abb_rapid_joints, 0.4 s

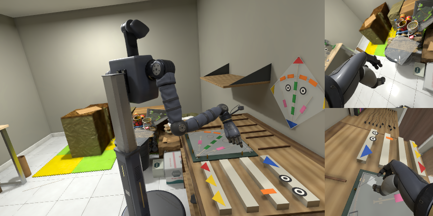R joints -8 16 26 102 -19 -101 126, 307 -555 920, 30 -24 -93, -82 -56 -12, 16, tips 15 25 124, 15 69 126, 7 44 74, -10 40 66, -21 39 60. L joints 69 77 -83 122 53 -108 134, 400 440 1109, 0 0 -100, 0 -100 0, 33, tips 15 -23 125, 24 -71 126, 6 -71 125, -10 -40 66, -21 -39 59. Torso joints 887. Base. Camera -591 -859 1427, 67 69 -27, 69 -72 -11
T_ROB_R: MoveAbsJ [-8.4,15.5,25.5,101.6,-18.5,-101.0,126.0], vmax, fine, tool0;
T_ROB_R: g_MoveTo 16.1;
T_ROB_R: Set_thumb [15.3,25.2,124.4];
T_ROB_R: Set_index [14.9,69.0,125.9];
T_ROB_R: Set_middle [6.6,43.7,74.3];
T_ROB_R: Set_ring [-9.7,39.9,65.6];
T_ROB_R: Set_little [-21.2,39.3,59.6];
T_ROB_L: MoveAbsJ [69.2,76.9,-83.3,122.4,52.6,-107.8,134.2], vmax, fine, tool0;
T_ROB_L: g_MoveTo 32.6;
T_ROB_L: Set_thumb [14.5,-23.0,124.6];
T_ROB_L: Set_index [23.8,-70.5,125.7];
T_ROB_L: Set_middle [6.5,-70.6,125.3];
T_ROB_L: Set_ring [-9.7,-40.1,66.4];
T_ROB_L: Set_little [-21.0,-39.4,59.2];
Set_torso [887.0];
Set_base [0.0,0.0,0.0];

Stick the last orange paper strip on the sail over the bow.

T_ROB_R: MoveAbsJ [-9.5,14.6,43.7,99.1,-13.2,-103.7,134.7], vmax, fine, tool0;
T_ROB_R: g_MoveTo 16.4;
T_ROB_R: Set_thumb [15.0,25.1,124.5];
T_ROB_R: Set_index [14.6,68.8,125.5];
T_ROB_R: Set_middle [6.5,43.7,74.0];
T_ROB_R: Set_ring [-9.8,39.8,65.6];
T_ROB_R: Set_little [-21.0,39.3,59.7];
T_ROB_L: MoveAbsJ [69.2,76.8,-83.3,122.3,52.6,-107.7,134.2], vmax, fine, tool0;
T_ROB_L: Set_thumb [14.7,-23.1,124.6];
T_ROB_L: Set_index [23.9,-70.5,125.7];
T_ROB_L: Set_middle [6.5,-70.2,125.4];
T_ROB_L: Set_ring [-9.8,-40.0,66.1];
T_ROB_L: Set_little [-20.8,-39.3,59.2];
